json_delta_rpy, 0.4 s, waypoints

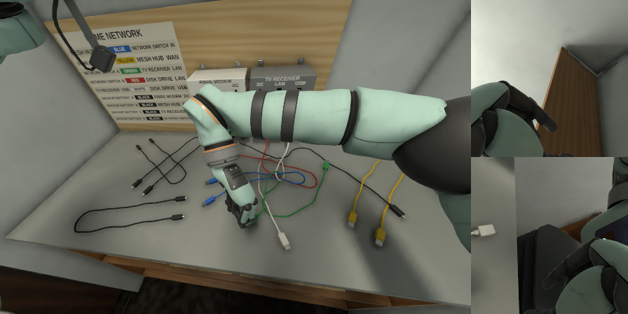R 374 94 111, -21 16 -97, -62 -79 0, 17, tips 13 19 105, 12 60 106, 6 37 62. L 505 183 499, 97 -13 21, 21 88 -42, 16, tips 13 -19 104, 13 -59 105, 5 -36 62. Base. Head 17 27. Camera 244 33 415, 67 25 -70, 27 -96 -8

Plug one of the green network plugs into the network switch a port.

{"right": {"position": {"x": -0.1, "y": -3.1, "z": 0.2}, "rotation": {"roll": 0.1, "pitch": 0.0, "yaw": 0.0}, "grip": 0.19, "thumb": {"thumb_x": -0.2, "thumb_y": 0.2, "thumb_z": 0.0}, "index": {"index_x": 0.0, "index_y": -0.3, "index_z": 0.0}, "middle": {"middle_x": 0.0, "middle_y": 0.2, "middle_z": 0.1}}, "left": {"position": {"x": 0.8, "y": -4.9, "z": 1.4}, "rotation": {"roll": 0.1, "pitch": 0.2, "yaw": 0.2}, "grip": 0.21, "thumb": {"thumb_x": 0.0, "thumb_y": 0.4, "thumb_z": -0.1}, "index": {"index_x": -0.1, "index_y": 0.2, "index_z": 0.0}, "middle": {"middle_x": -0.1, "middle_y": -0.3, "middle_z": -0.2}}, "base": {"forward": 13.0, "left": -55.5, "turn_left": 7.7}}
